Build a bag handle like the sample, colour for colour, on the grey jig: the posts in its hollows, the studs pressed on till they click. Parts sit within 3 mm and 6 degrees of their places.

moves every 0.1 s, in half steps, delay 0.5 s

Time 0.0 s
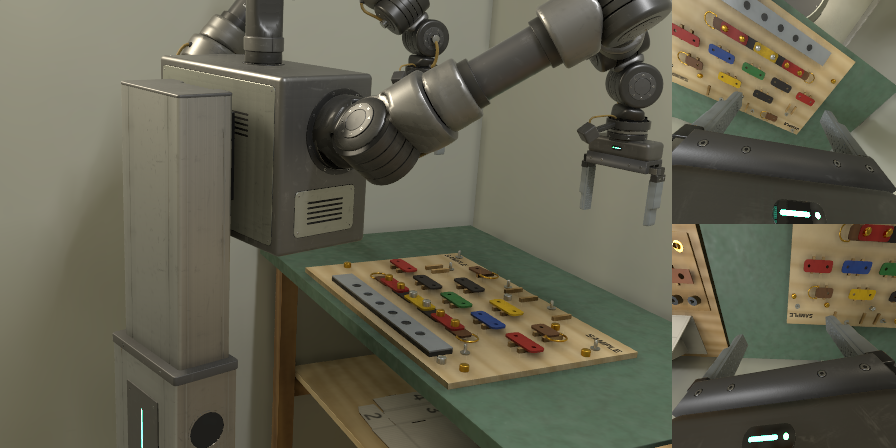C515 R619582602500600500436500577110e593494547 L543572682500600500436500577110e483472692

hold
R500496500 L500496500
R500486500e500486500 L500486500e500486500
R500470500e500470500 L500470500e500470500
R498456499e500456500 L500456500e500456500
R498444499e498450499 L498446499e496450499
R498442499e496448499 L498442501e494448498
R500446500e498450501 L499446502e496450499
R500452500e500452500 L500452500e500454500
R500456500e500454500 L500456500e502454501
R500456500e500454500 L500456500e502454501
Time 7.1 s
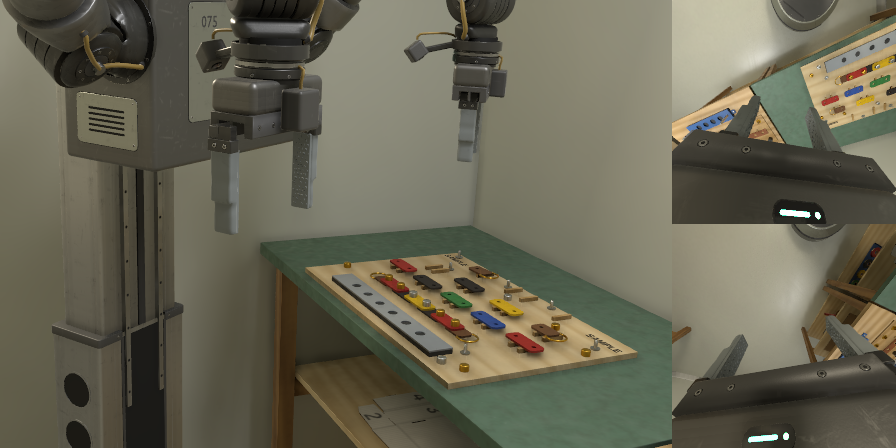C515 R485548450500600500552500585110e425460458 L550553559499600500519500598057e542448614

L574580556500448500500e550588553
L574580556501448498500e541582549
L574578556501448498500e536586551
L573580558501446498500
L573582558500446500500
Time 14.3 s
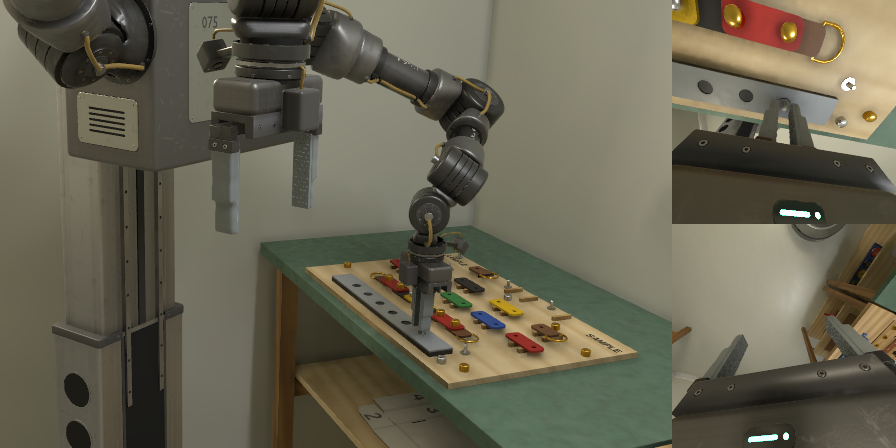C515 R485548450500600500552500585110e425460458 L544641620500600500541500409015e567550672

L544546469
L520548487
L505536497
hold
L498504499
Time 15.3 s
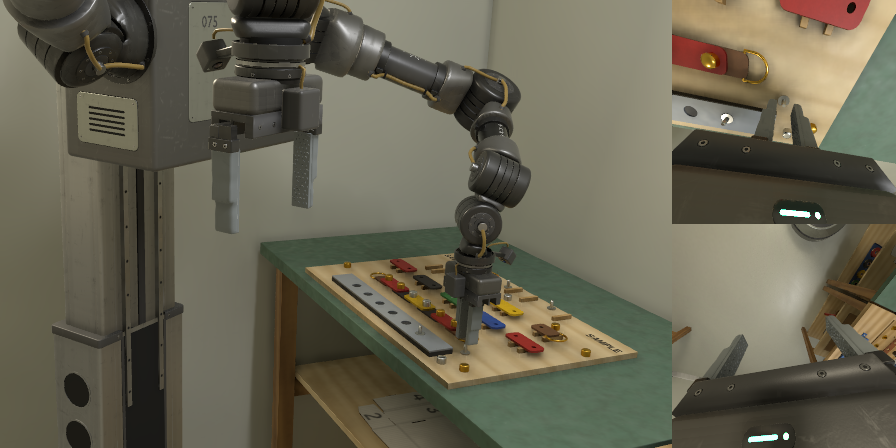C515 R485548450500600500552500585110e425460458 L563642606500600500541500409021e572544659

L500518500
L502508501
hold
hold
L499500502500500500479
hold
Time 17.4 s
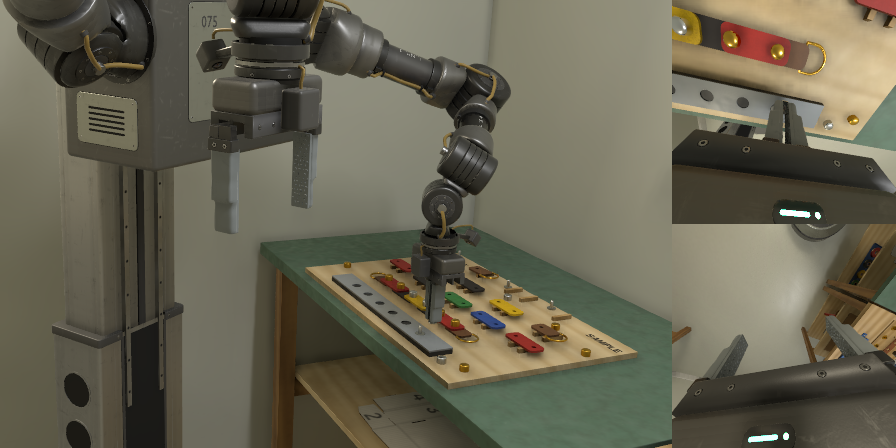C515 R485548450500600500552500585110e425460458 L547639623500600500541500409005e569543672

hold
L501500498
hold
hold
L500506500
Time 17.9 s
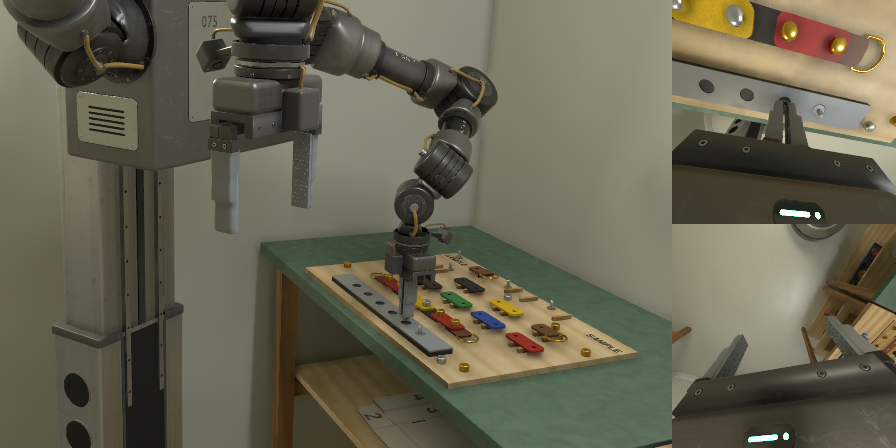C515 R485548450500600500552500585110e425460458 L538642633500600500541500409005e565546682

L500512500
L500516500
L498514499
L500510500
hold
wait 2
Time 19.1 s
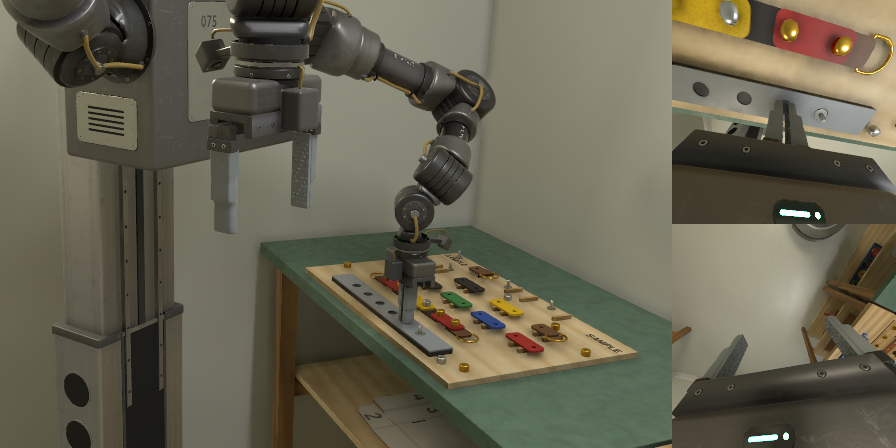C515 R485548450500600500552500585110e425460458 L538645633500600500541500409005e564547682

L500488500
L500466500
L517448507
L545446519
L574456533500500500506
L594474543
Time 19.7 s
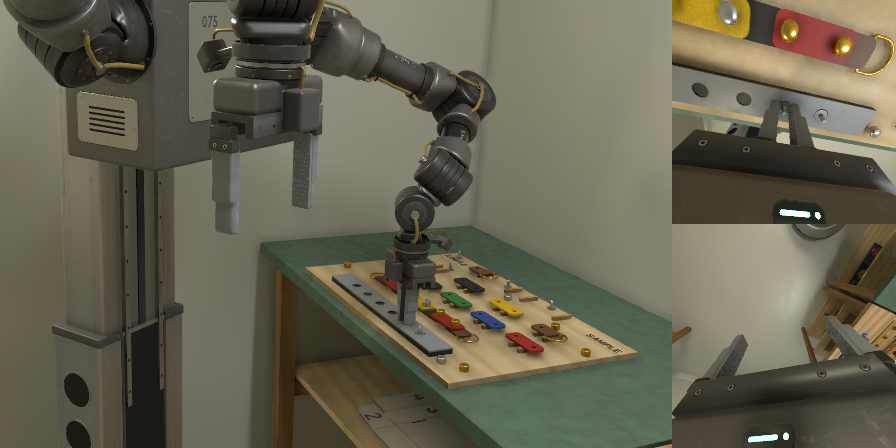C515 R485548450500600500552500585110e425460458 L538645633500600500541500409015e564548682

L603490547
L605498550
L607500548
L606500546
L606500546e500480508
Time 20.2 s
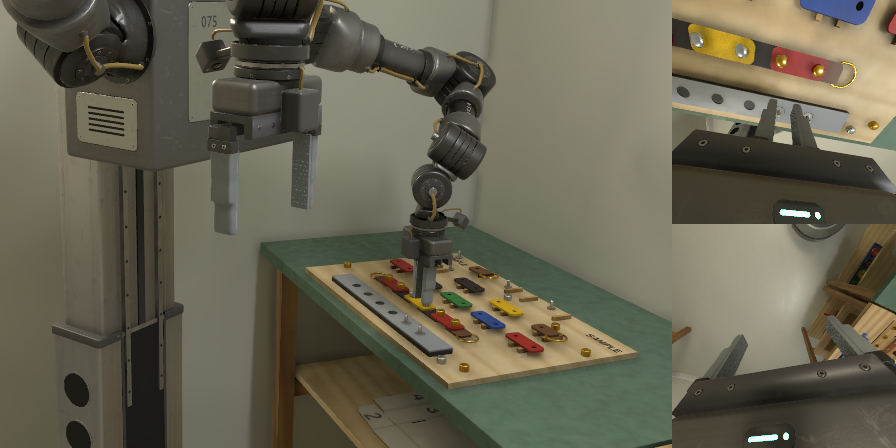C515 R485548450500600500552500585110e425460458 L548634637500600500541500409021e564539688

L606500546501500498500
L605498548
L603500547
L605500548
L608502546
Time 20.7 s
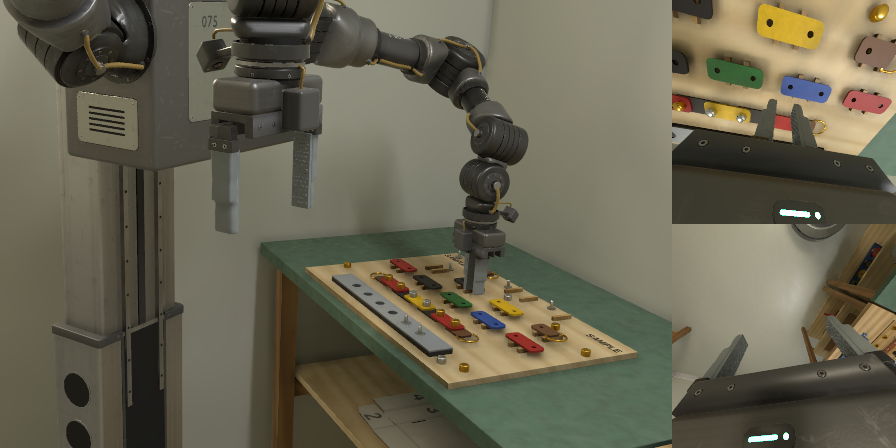C515 R485548450500600500552500585110e425460458 L574634648499600500541500409021e560532698

L600510542
L587524538
L563536528
L533542515
L509534505
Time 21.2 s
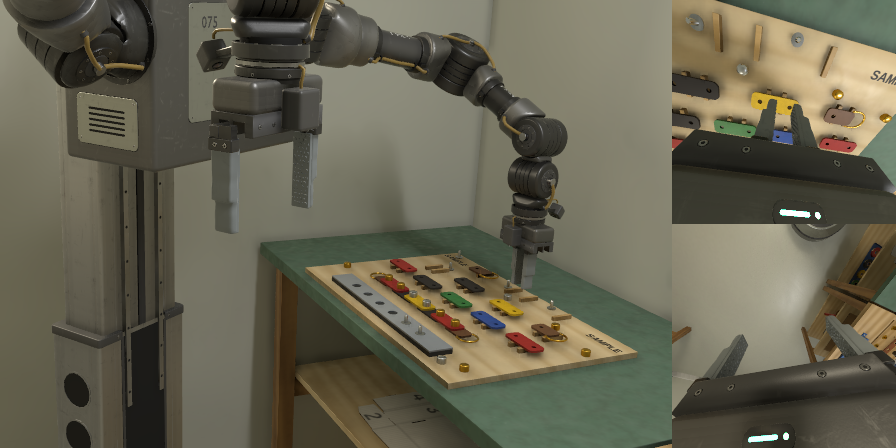C515 R485548450500600500552500585110e425460458 L600634660500600500541500409021e562530696

L498520501
L498506499
hold
hold
L501512498
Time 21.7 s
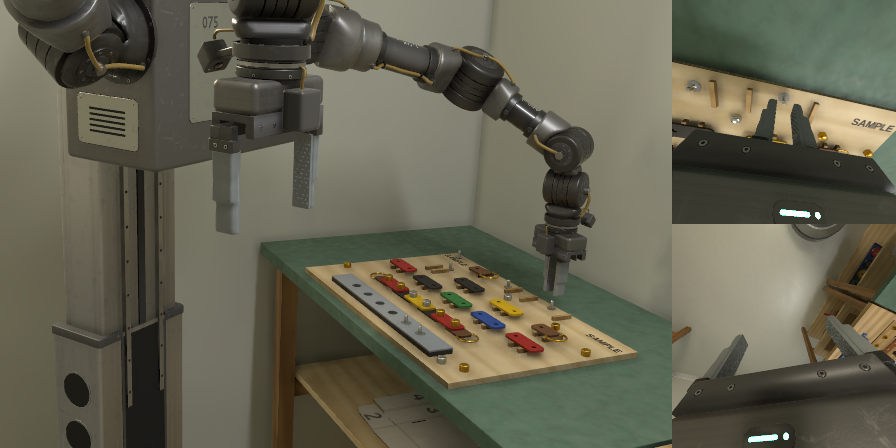C515 R485548450500600500552500585110e425460458 L615641667500600500541500409021e567536684

L502524501
L500526500
L500518500
L500510500
hold
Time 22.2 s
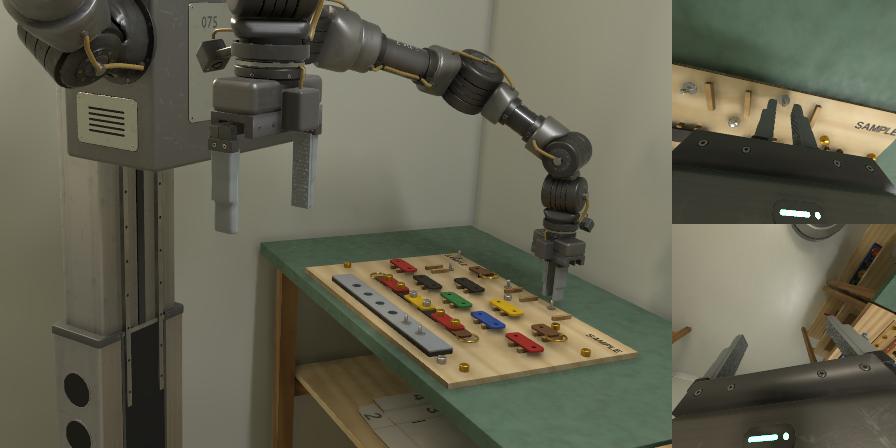C515 R485548450500600500552500585110e425460458 L615642667500600500541500409021e567537683

hold
L500500500500500500479
hold
hold
hold
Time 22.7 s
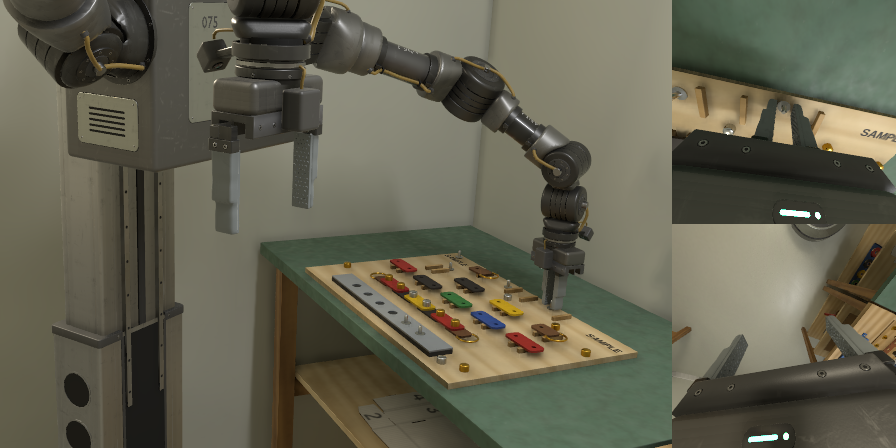C515 R485548450500600500552500585110e425460458 L616647667500600500541500409021e567540680

L498496499
L492478498
L479462494
L445462487
L411474477e475466570
L389488474
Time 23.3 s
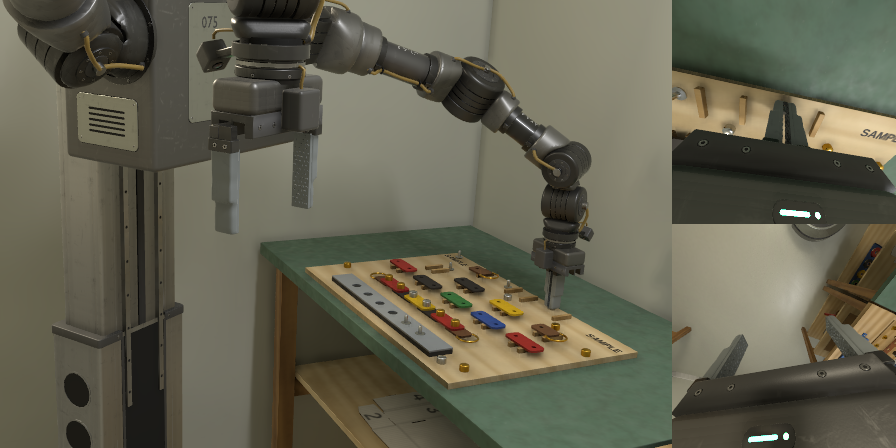C515 R485548450500600500552500585110e425460458 L616647667500600500541500409005e567541680

L382494469
L382500469
L384500468
L384502470
L384500470
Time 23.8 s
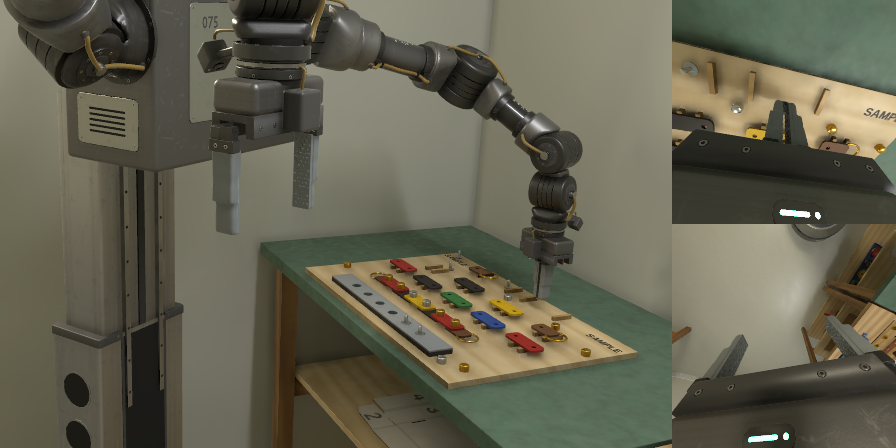C515 R485548450500600500552500585110e425460458 L606641665501600500541500409005e564535691

L384500470
L384500470
L384502470
L384502470e507522481
L392502470
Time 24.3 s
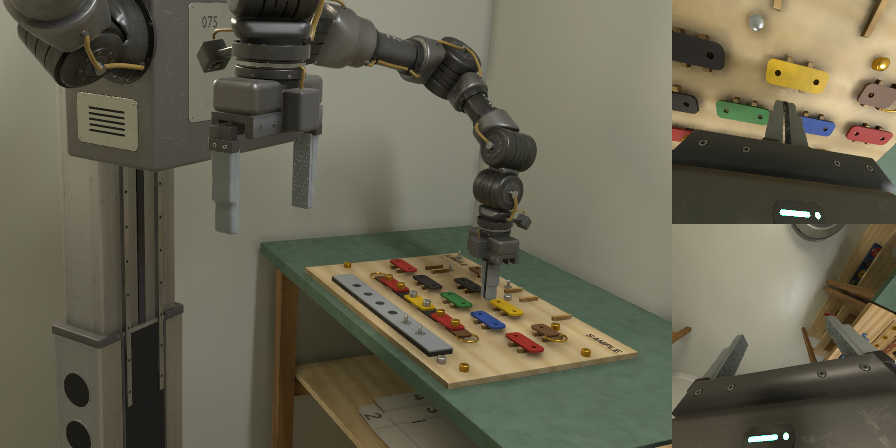C515 R485548450500600500552500585110e425460458 L578640657501600500541500409005e558533701

L402504473
L422508481
L445510487
L473508493
hold
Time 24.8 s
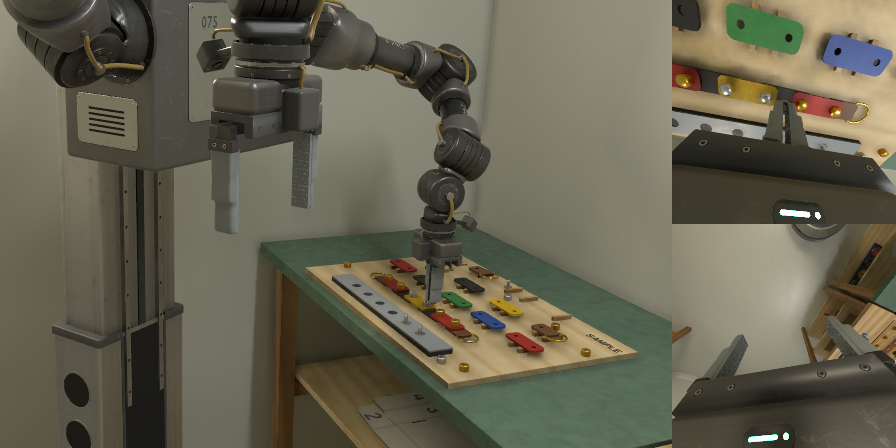C515 R485548450500600500552500585110e425460458 L550640650501600500541500409005e557537701

hold
hold
L502506501
L502512501
L499516502
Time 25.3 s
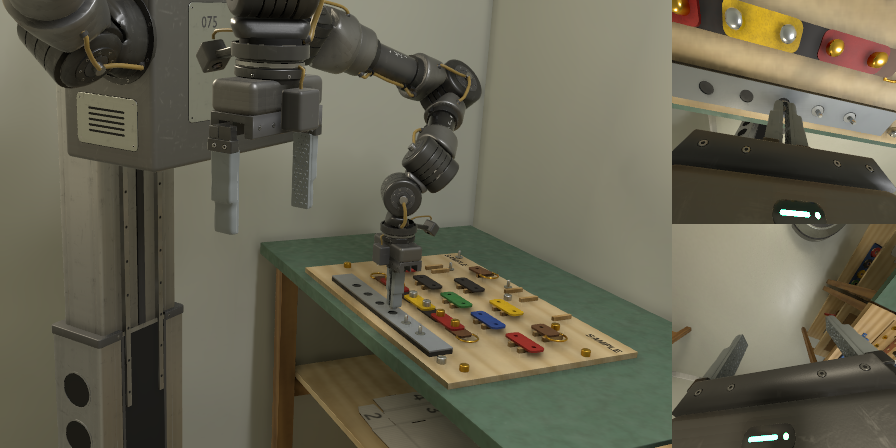C515 R485548450500600500552500585110e425460458 L533642645500600500541500409005e559544695

L499514502
L500508500
L500504500
hold
hold
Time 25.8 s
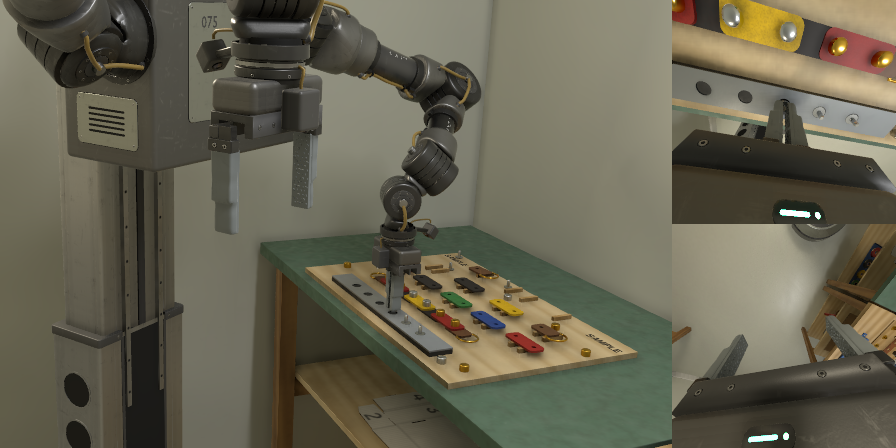C515 R485548450500600500552500585110e425460458 L533644645500600500541500409005e559545695

L500502500500500500510
hold
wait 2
L500496500
L500476500
L503454503
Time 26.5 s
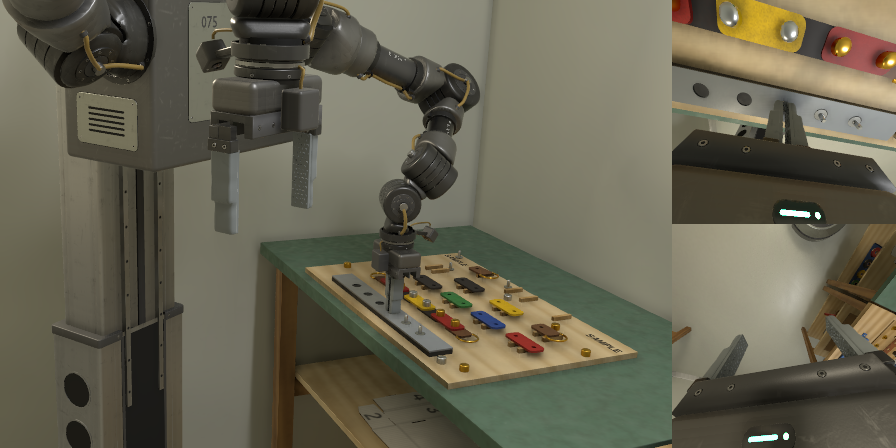C515 R485548450500600500552500585110e425460458 L533645645500600500541500409005e558545695

L524442519
L548444538500500500506
L573462558
L583482567
L592496571
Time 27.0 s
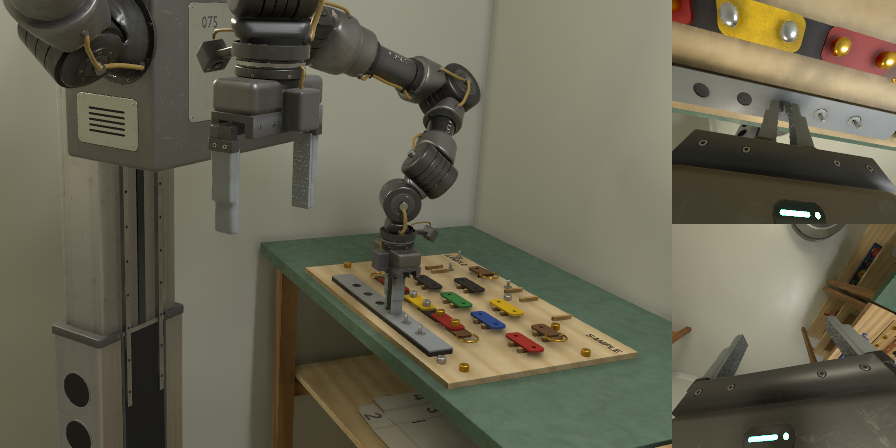C515 R485548450500600500552500585110e425460458 L533644645500600500541500409015e558545695

L592500571
L594500572
L594498572
L592498571
L590500571
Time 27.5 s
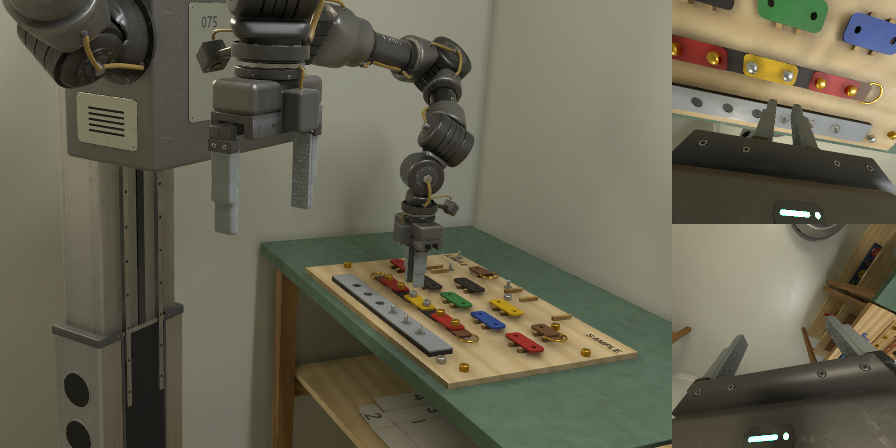C515 R485548450500600500552500585110e425460458 L545633655500600500541500409021e553532707

L592500571
L592500573e508492494
L592502571
L591506569
L581520562
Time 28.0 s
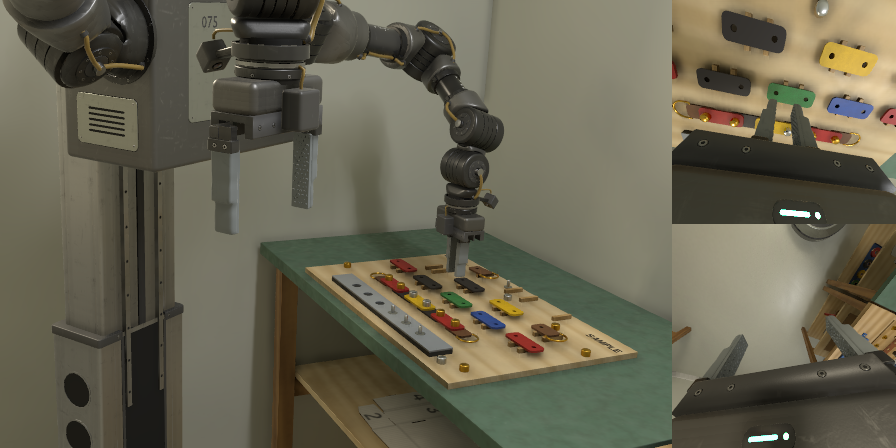C515 R485548450500600500552500585110e425460458 L568633672500600500541500409021e547525716

L565534551
L537544531
L515542512
L501528502
hold
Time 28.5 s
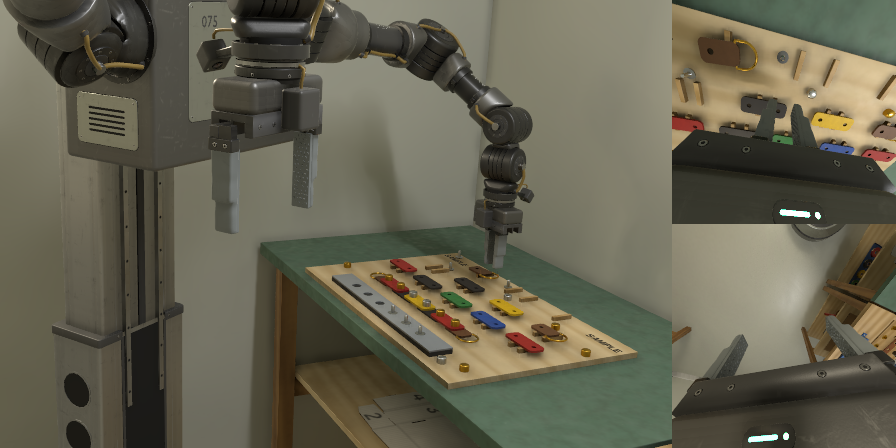C515 R485548450500600500552500585110e425460458 L590633690500600499541499409021e549525714

hold
hold
hold
L500514500
L500526500
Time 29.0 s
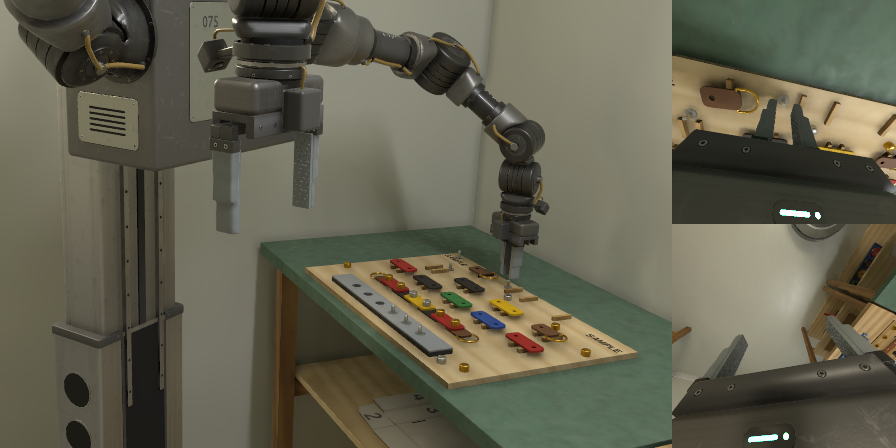C515 R485548450500600500552500585110e425460458 L599642697500600500541500409021e554531707

L500528500
L500518500
L501508498
hold
L500500500
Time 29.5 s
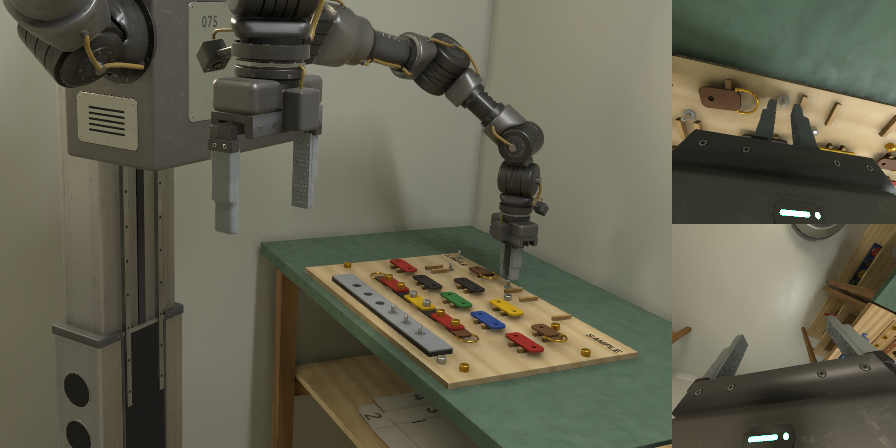C515 R485548450500600500552500585110e425460458 L599643697500600500541500409021e554532707

L500500500500500500479
hold
hold
hold
L498496499
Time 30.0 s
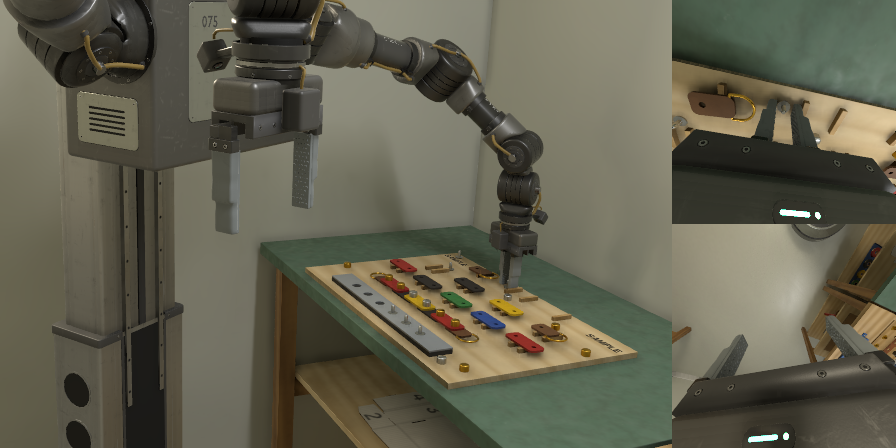C515 R485548450500600500552500585110e425460458 L599647697500600500541500409021e555534705

L494478498
L485460496
L452460485
L417470471
L394484464
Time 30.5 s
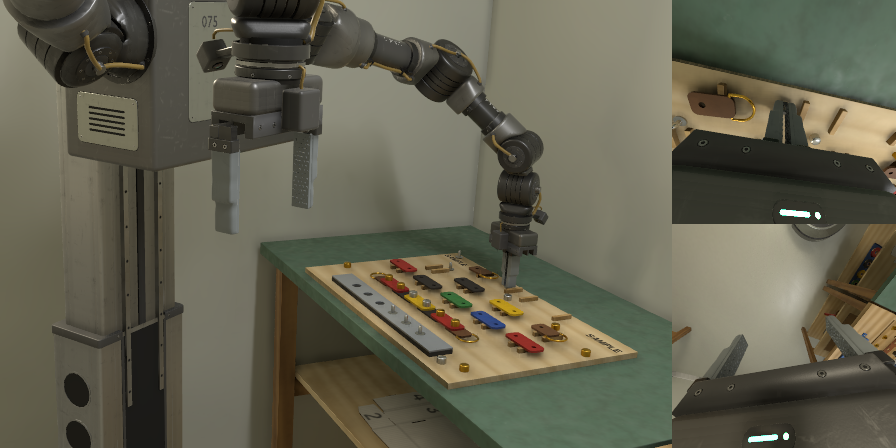C515 R485548450500600500552500585110e425460458 L599647697500600500541500409005e555534705

L390492463
L390498461
L390500461
L390500461
L390500461
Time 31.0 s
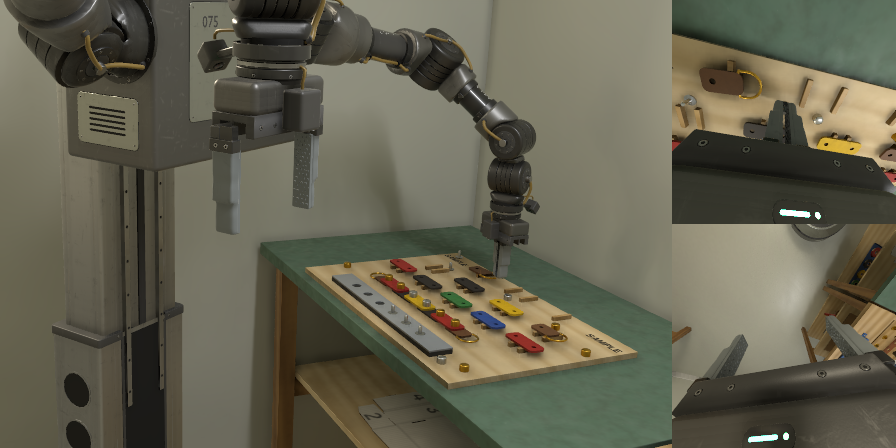C515 R485548450500600500552500585110e425460458 L591640694500600500541500409005e550528712

L388502461
L388500461
L390500461
L390500461
L396504463
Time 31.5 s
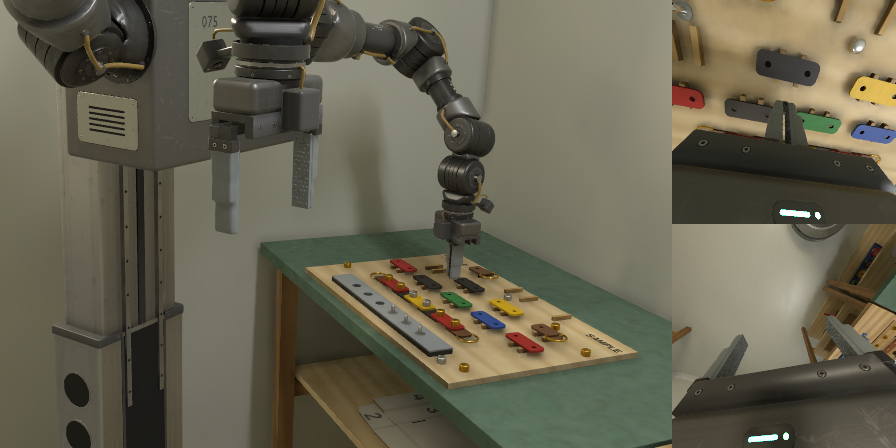C515 R485548450500600500552500585110e425460458 L564639685501600500541500409005e542524720

L406506466e515530481
L430510476
L455514483
L477512494
hold
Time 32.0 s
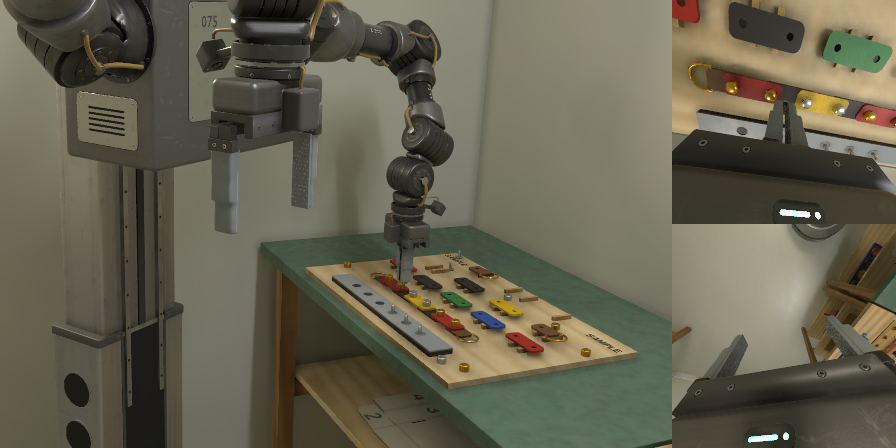C515 R485548450500600500552500585110e425460458 L538640675500600500541500409005e540526721

hold
hold
L502506501
L502512501
L500516500
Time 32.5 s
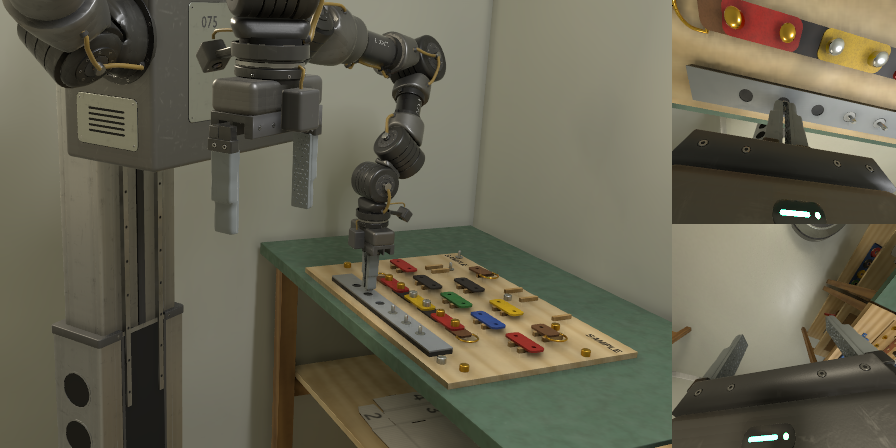C515 R485548450500600500552500585110e425460458 L522642670500600500541500409005e543533718

L500514500
hold
L500504500
hold
hold
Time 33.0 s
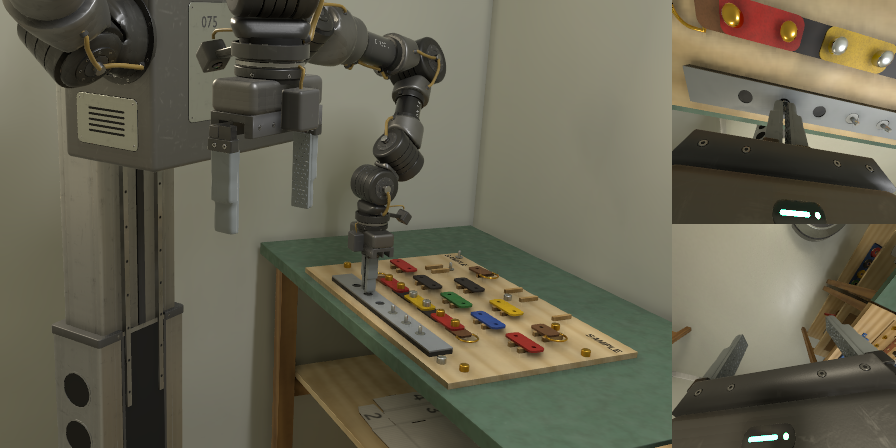C515 R485548450500600500552500585110e425460458 L522644670500600500541500409005e543533717

hold
L500502500500500500510
hold
hold
hold
L500486500
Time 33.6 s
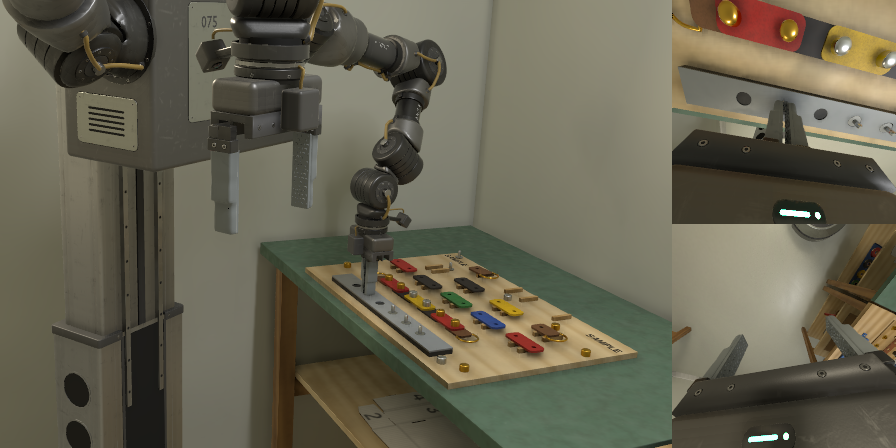C515 R485548450500600500552500585110e425460458 L522645670500600500541500409005e543534717

L500464500
L511448513
L531446540
L550458568500500500506
L561476585
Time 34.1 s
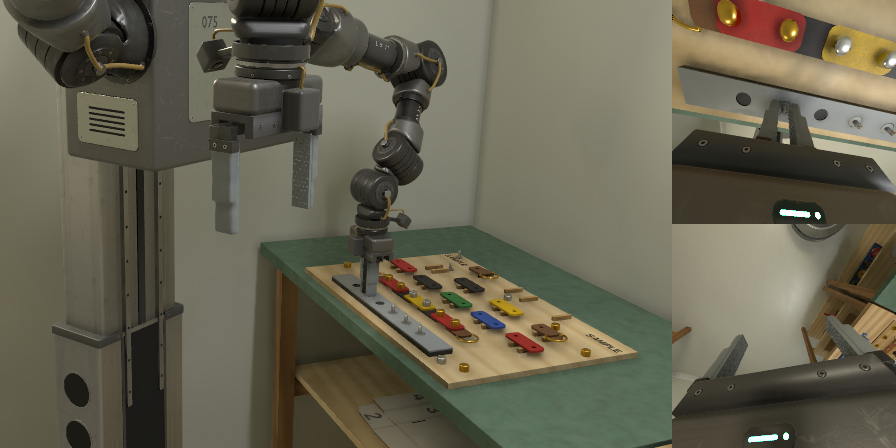C515 R485548450500600500552500585110e425460458 L522645670500600500541500409015e544535717

L567490595
L569498596
L570500594
L570500592
L570500594
